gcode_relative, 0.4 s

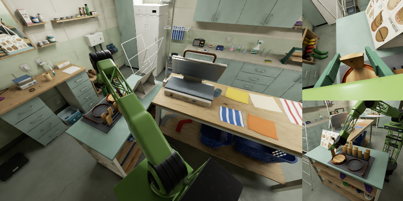R 1105 -273 177, 31 -73 -61, -92 -39 0, 70. Base. Camera 2 141 952, 54 -47 -70, -66 -75 0

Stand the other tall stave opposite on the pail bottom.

G91 G1 X-15.6 Y3.7 Z42.5 A0.0 B0.0 C0.0 S62.1
